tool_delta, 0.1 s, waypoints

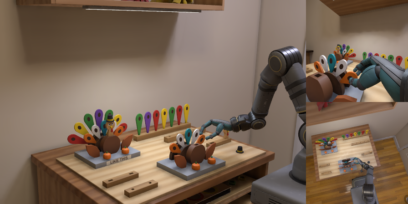R 222 471 1391, -70 63 -34, -64 -35 68, 19, tips 14 27 104, 18 60 106, 4 57 105. Base. Camera 1464, 0 23 97, 100 -2 0

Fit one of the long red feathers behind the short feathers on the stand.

R501533465500500500504t499496500i500497499m500500500 B500499500
